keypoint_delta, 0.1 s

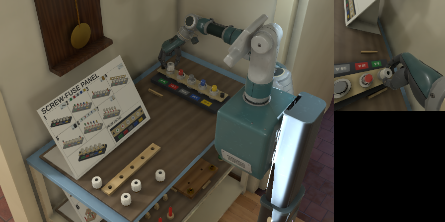R 16 1207 1651, 0 100 -1, -98 -1 -17, 31, tips 15 24 125, 24 69 126, 6 70 126, -10 40 66, -21 39 59. Base. Camera 1309, 0 67 74, 100 0 0

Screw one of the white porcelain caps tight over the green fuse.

R499501499483499507519500497t500504500i499495499m500496500r500500500l499500500 B500500500
